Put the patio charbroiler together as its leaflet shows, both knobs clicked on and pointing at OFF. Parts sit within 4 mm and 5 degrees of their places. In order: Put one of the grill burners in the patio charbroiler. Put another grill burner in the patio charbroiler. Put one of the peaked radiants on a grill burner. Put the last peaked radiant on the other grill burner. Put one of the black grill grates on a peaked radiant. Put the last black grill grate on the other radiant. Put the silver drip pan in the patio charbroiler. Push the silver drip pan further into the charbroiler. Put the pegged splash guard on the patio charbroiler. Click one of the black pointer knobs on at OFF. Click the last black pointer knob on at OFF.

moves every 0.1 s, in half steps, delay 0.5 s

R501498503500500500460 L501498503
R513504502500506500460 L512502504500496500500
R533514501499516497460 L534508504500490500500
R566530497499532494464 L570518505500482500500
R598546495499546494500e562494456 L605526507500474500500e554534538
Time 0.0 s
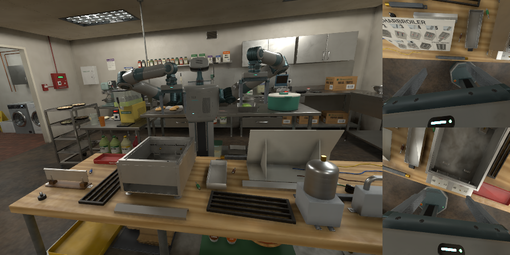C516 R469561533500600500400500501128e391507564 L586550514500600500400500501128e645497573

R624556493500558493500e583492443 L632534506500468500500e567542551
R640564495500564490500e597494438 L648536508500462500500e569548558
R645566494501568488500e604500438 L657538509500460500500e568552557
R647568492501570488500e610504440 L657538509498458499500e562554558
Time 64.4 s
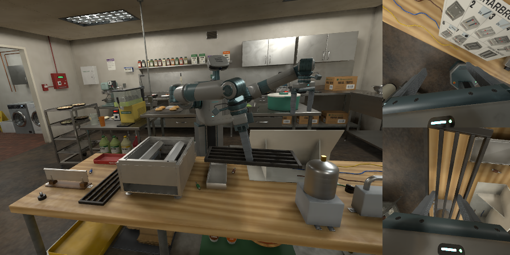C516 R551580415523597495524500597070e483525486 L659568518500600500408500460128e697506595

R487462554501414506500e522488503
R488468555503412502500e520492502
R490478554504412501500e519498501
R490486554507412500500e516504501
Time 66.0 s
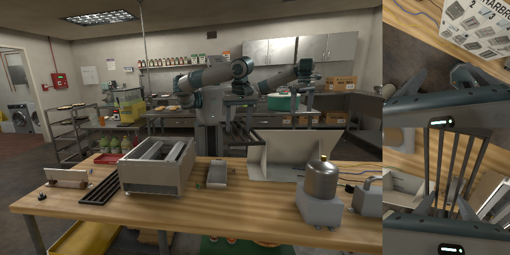C516 R545566442501597524400500503070e487516488 L659568518500600500408500460128e697506595

hold
R497490505
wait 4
B498498499
B493492496
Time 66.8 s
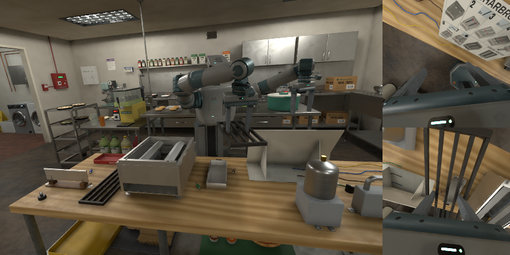C516 R545567443500597524400500499070e487516488 L659568518500600500408500460128e697506595

B486484492
B478475488
R485484507501500498500 B471468484
B465461481
B460456478
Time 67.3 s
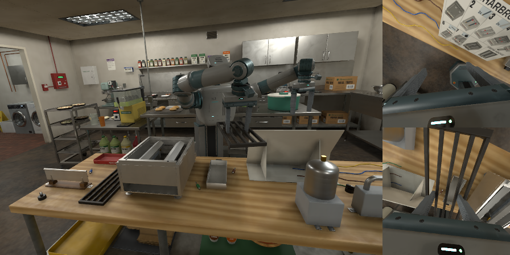C516 R545567443500597524400500500070e486516489 L658568518500600500408500461128e696506595

B456452476
B454451475
B454450474
B455450474
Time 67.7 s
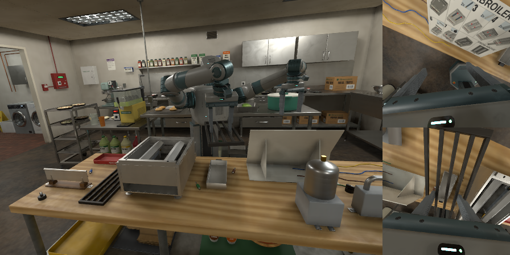C516 R524567450501597524400500503070e470516496 L640568520500600500407500464128e684506595

B457452475
B460456478
B464461480
B470468484
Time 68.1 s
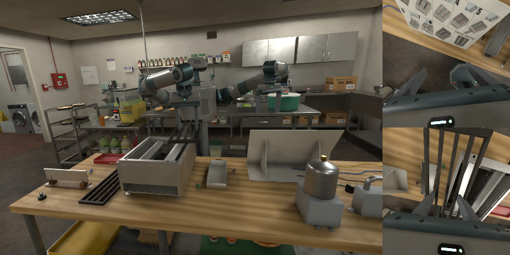C516 R487567464503597525401500510070e438516512 L608568526500600500404500471128e657506597

B477475487
B485483491
B493491496
hold
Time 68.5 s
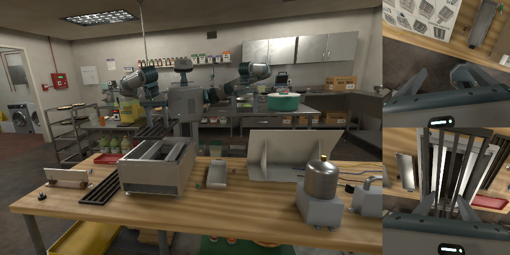C516 R451567479505597524402501517070e405516532 L576567533500600500403501478128e630506600

hold
hold
hold
hold
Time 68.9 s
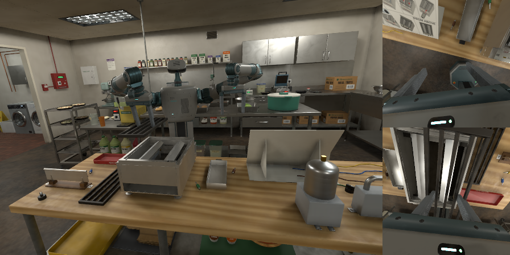C516 R434567488506597524402501521070e388516544 L561567537501600500402501481128e616506603

hold
hold
hold
hold
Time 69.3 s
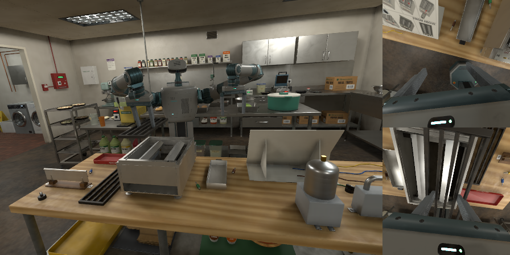C516 R435567487505597524402500521070e388516544 L562568536500600500402500481128e615506603

hold
hold
hold
R501506503
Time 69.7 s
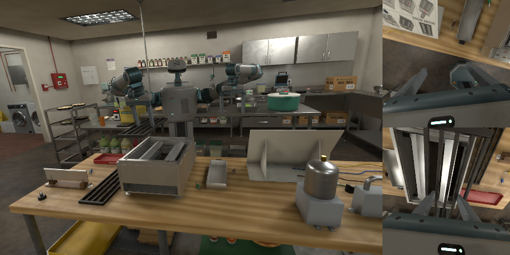C516 R435567488506597524402501521070e387516544 L561568537500600500402500481128e615506603

R502526501
R502556501
R500572500
R500576500
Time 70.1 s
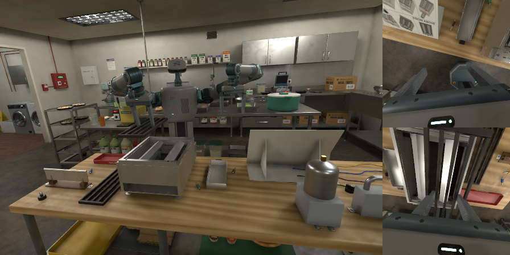C516 R435567488506597524402500521070e387516544 L561568537500600500402500481128e615506603

R500570500
R502552501
R502534501500498500500
R501514503
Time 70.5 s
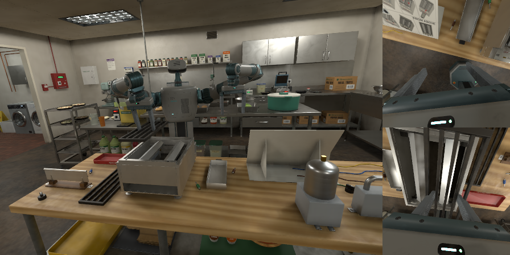C516 R435574487506597524402501521070e386519544 L562568537500600500402500481128e615506603

R501500503
hold
R499488504
hold
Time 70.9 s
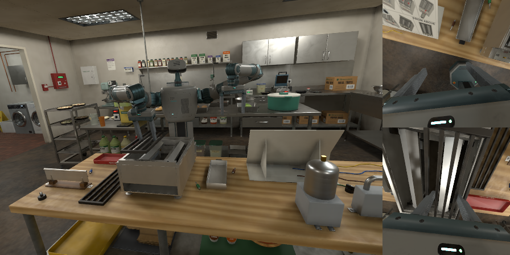C516 R435587487506597524402500521070e384526542 L561568537500600500402500481128e615506603

hold
R499500504
R499512504
R498518503502500501500
R498516503
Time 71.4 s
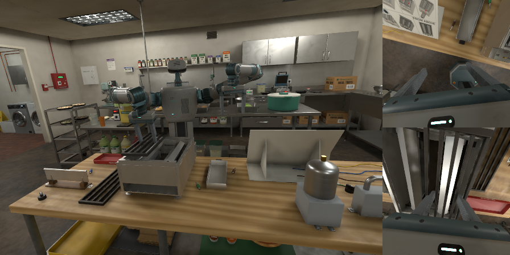C516 R436589487505597524402500520070e384528542 L561568537500600500402500481128e615506603

R499510502
R501508503
R499506504
R499506504
hold
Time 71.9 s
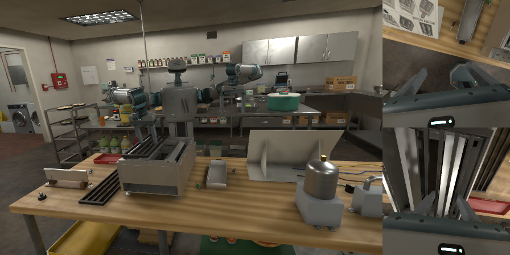C516 R436592487505597524402500520070e384530542 L562568537500600500402500481128e615506603

hold
hold
R499500504500500500511
hold
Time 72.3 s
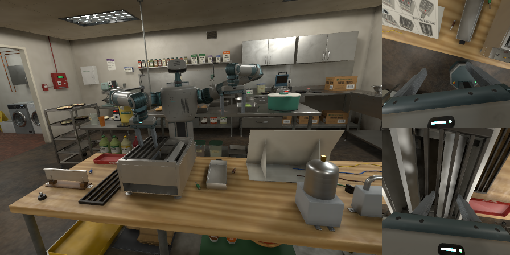C516 R436596487505597524402500520070e384532541 L562568537500600500402500481128e615506603

R497502505
R496484502500500500500e510490500
R488460499
R457444492494500501500
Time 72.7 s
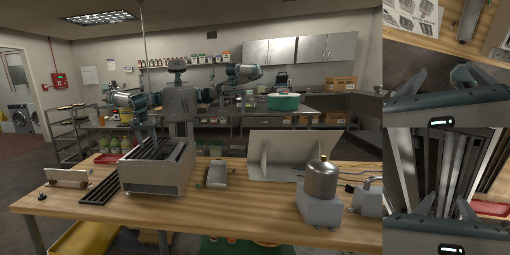C516 R436597487505597524402500520070e384532541 L561568537500600500402500481128e615506603

R419444483489500502500
R380462473483502503500
R357482464481502504500
R343496459481500504500
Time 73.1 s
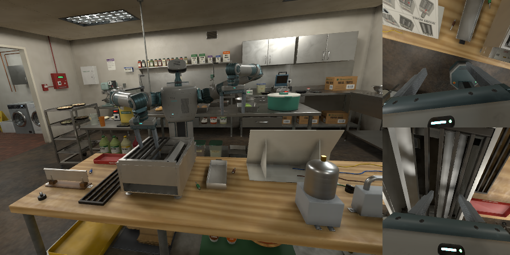C516 R436597487505597524402500520081e384532541 L562568537500600500402500481128e615506603

R343510459481500504500e424506532
R355538463481500504500e429518529
R371570469482500505500
R395600476485500504500
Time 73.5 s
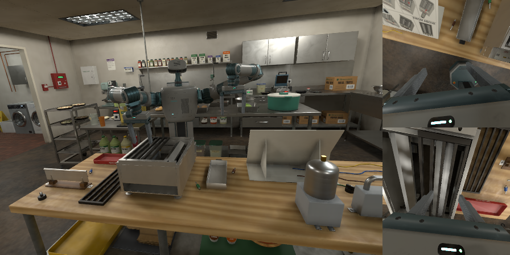C516 R426588484504598519402500520081e378527544 L562568537500600500402500481128e615506603

R414616480488500504500
R440614485
R461602490493500503500
R478580497
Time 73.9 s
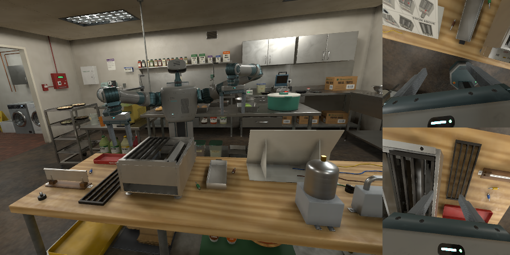C516 R401590477503600508402501520081e364528550 L561568537500600500402500481128e615506603

R488558499
R497532501
R499514502
hold
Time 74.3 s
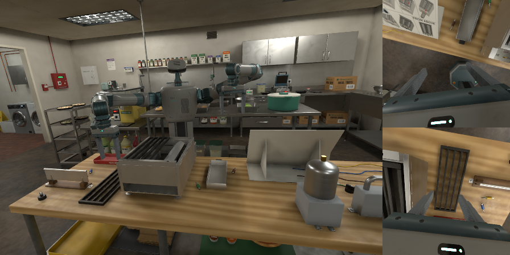C516 R386607473501600502402500520081e356536552 L561568537500600500402500481128e615506603

hold
hold
hold
hold
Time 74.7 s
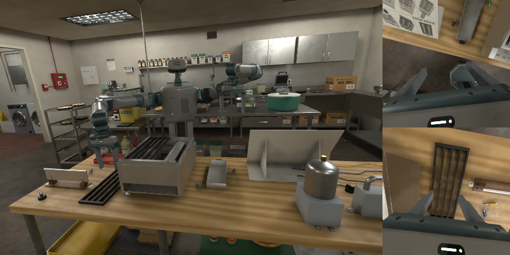C516 R383619472500600500402500520081e354542553 L561568537500600500402500481128e615506603

R502498501
hold
hold
R500498500
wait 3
R501520503
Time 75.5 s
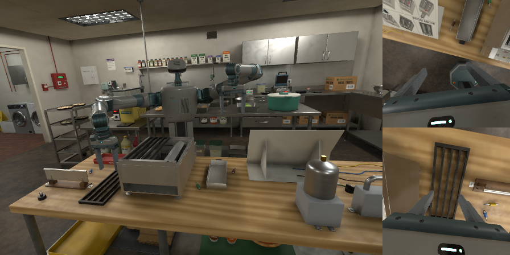C516 R383620472500600500402500520081e355543553 L561568537500600500402500481128e615506603

R501544503
R501570503
R500584500
R500582500
R501574503
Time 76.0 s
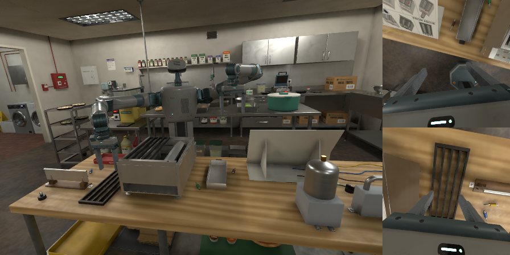C516 R383620472500600500402500520081e355543552 L561568537500600500402500481128e615506603

R501556503e515526493
R501540503 Le496502495
R501522503
R501512503
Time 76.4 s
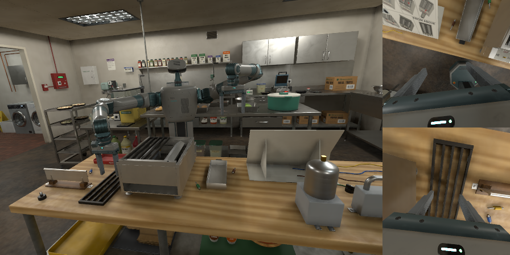C516 R383629472500600500402500520081e356547552 L561568537500600500402500481128e615506603

hold
hold
R501498503500500500460
R501498503500500500460
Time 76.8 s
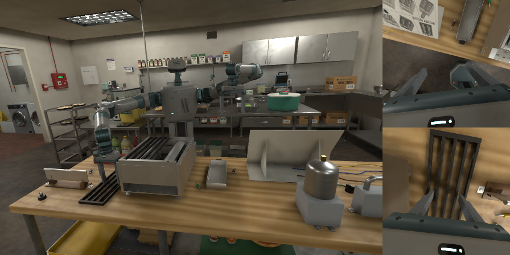C516 R383639472500600500402500520081e357552551 L561567537500600500402500481128e615505603

R501498503500500500460
R501498503498500499490
R501486503498500499490
R501466503498500499490e504480498 Le497502493
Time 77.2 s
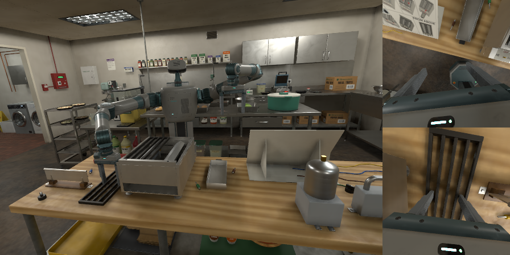C516 R383641472500600500402500520081e357554551 L561567537500600500402500481128e615506603

R501436503
R502400501
R502384501
R502390504
R502420504500500500500
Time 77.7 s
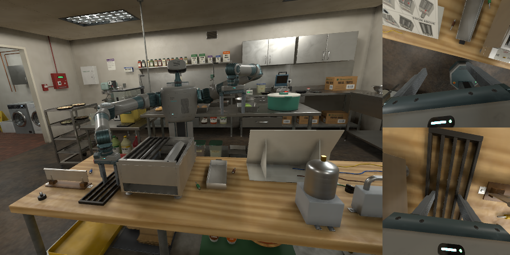C516 R383641472500600500402500520070e357554551 L561568537500600500402500481128e615506603

R502450501
R502472501
hold
hold
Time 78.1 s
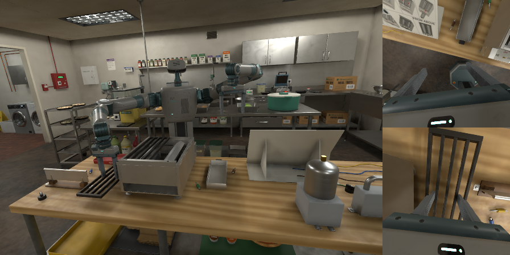C516 R383629472500600500402500520070e355548552 L561567537500600500402500481128e615506603

hold
hold
hold
R502486504
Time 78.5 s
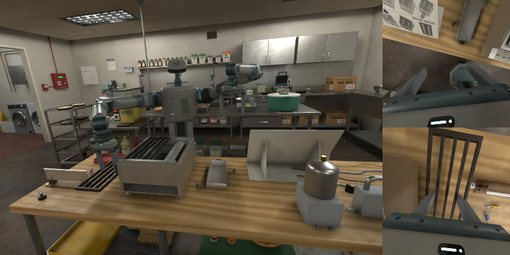C516 R383623472500600500402500520070e355544552 L561568537500600500402500481128e615506603

R504486505
hold
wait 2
R507460505
R511432505
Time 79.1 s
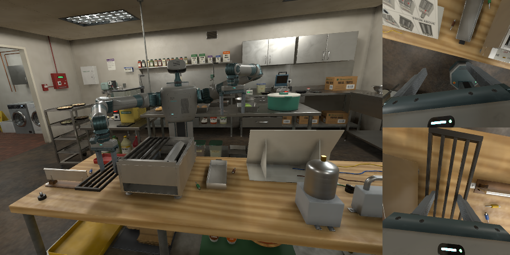C516 R383623472500600500402500520070e355544552 L561567537500600500402500481128e615506603

R521390505
R527358507
R536334508
R548330509e536422493
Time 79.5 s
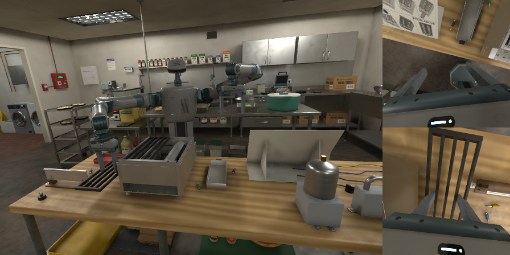C516 R383623472500600500402500520070e355544552 L561568537500600500402500481128e615506603

R580356511e549434485
R617392513e565448477
R651434517e578464469
R667462519e588476464
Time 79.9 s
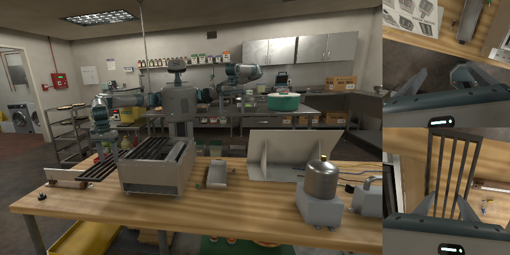C516 R386608472500600501402500521070e355538553 L561567537500600500402500481128e615506603

R673478520e597484462
R673484520e604488463
R673484520e613490464
R673484520e620492467
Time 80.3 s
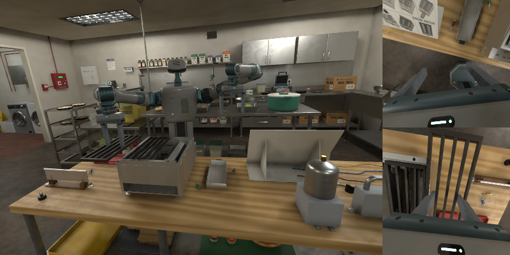C516 R399587473500600500402500521070e361527551 L561567537500600500402500481128e615506603

R670486521e625494470
R664488519e629498475
R646492518e621502479
R622500517e605508485
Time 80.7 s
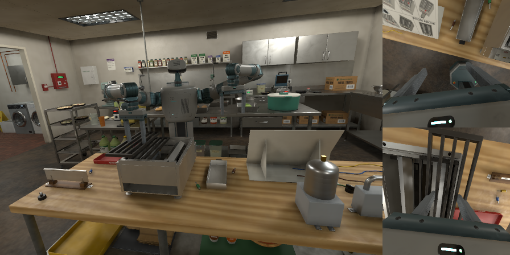C516 R427585476500600500402500521070e375523546 L561568537500600500402500481128e615506603

R584510512e575512491
R549516510e550516491
R520512506e528512495
Re517508497
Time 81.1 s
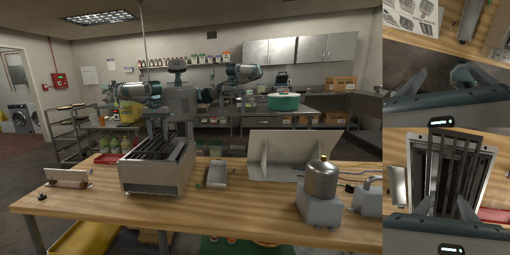C516 R455585478500600500402500521070e393522541 L562568537500600500402500481128e615506603

hold
hold
hold
R498486503
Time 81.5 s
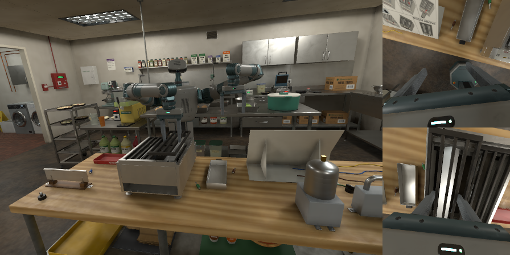C516 R469589480500600500402500520070e406524539 L562568537500600500402500481128e615506603

hold
R493486503
hold
hold
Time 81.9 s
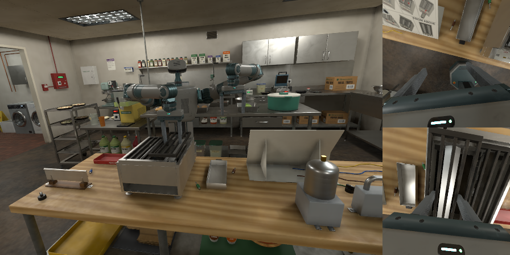C516 R470590480500600500402500520070e407525539 L562568537500600500402500481128e615506603

hold
hold
R497500505499500502500
R495514504
R495520504
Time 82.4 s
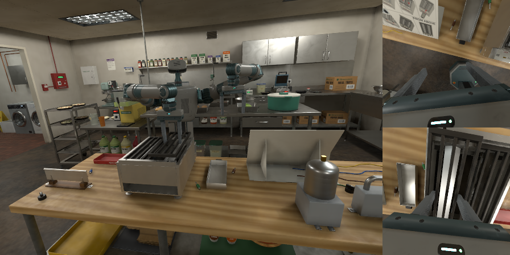C516 R469590480500600500402500520070e407525539 L562568537500600500402500481128e615506603

R495516504
R497510505
R498506506
R499506504
R499506504
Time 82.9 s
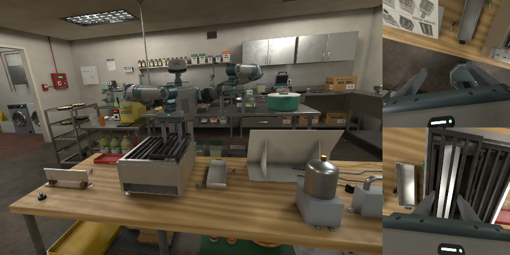C516 R469592480500600500402500520070e407525539 L562568537500600500402500481128e615506603

R498502503
hold
hold
hold
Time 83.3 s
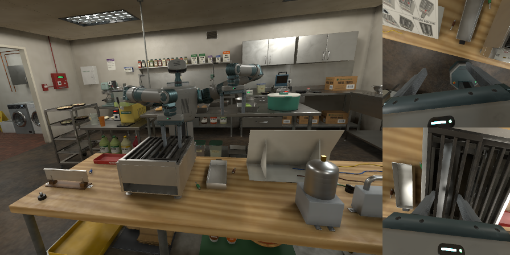C516 R469596480499600500402499520070e406528538 L562568537500600500402500481128e615506603

R498486503
hold
hold
hold
